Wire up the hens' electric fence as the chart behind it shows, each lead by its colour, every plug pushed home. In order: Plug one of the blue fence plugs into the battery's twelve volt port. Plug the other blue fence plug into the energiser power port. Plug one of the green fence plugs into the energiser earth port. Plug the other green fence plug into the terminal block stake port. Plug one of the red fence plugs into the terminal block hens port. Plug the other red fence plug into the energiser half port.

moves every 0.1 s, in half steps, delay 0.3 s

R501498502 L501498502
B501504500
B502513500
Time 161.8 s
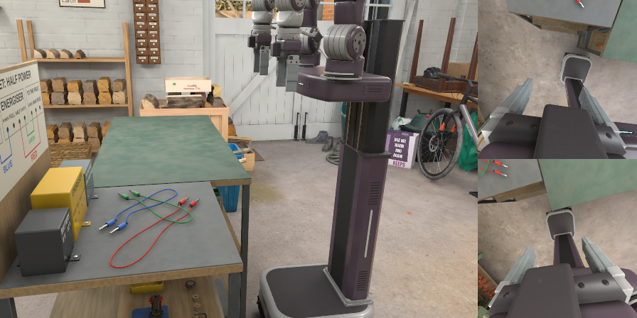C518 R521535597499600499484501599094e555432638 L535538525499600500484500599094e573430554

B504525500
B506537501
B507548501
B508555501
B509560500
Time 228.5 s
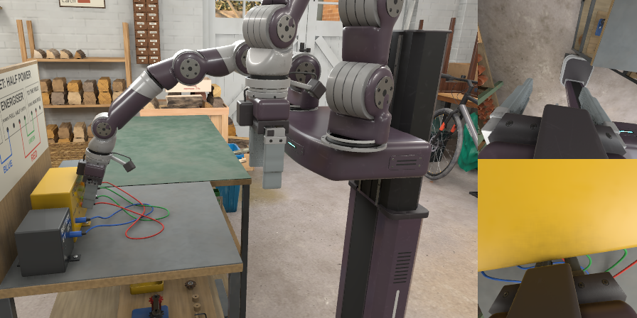C518 R398618498472596495479499598028e470522514 L513558400500600500483500599094e550450430

R558432513501500492540
R575428516502500486536
R583428518503500483500
R587430520501500484500
R588436521501500487500
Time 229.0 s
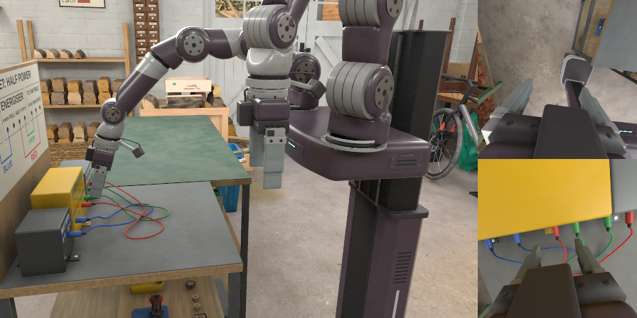C518 R408605501475597495479500598068e475501516 L513558400500600500483500599094e550450430

R584444519502500489500
R565458513
R543474509
R521488505
hold
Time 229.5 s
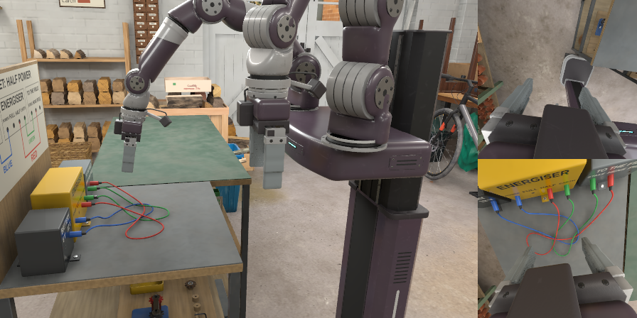C518 R430588506484599496479500598094e487481519 L513558400500600500483500599094e550450430

hold
R503498500
hold
hold
hold
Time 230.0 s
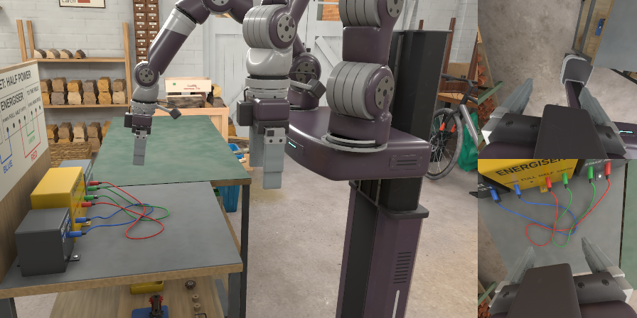C518 R433586506485599497479500598094e488479519 L513558400500600500483500599094e550450430

R501498502
hold
hold
hold
hold
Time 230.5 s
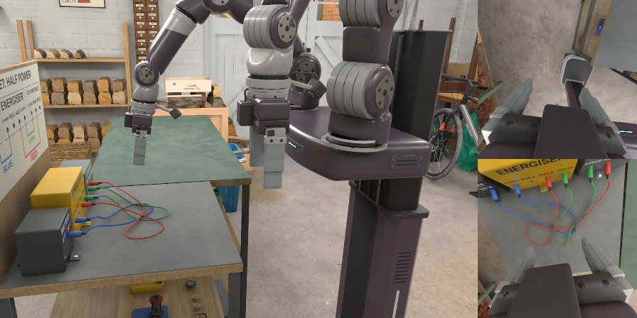C518 R433586506486599497479500598094e488479519 L513558400500600500483500599094e550450430

hold
hold
hold
hold
hold
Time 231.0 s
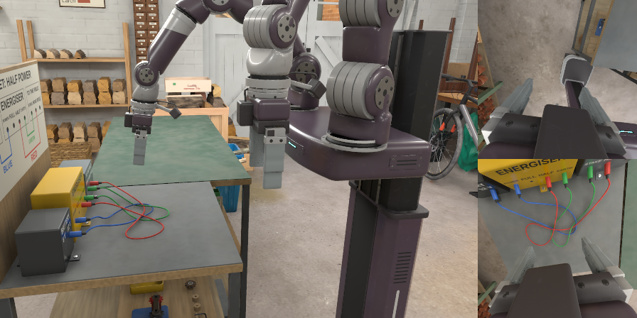C518 R433586506486599497479500598094e488479519 L513558400500600500483500599094e550450430

done
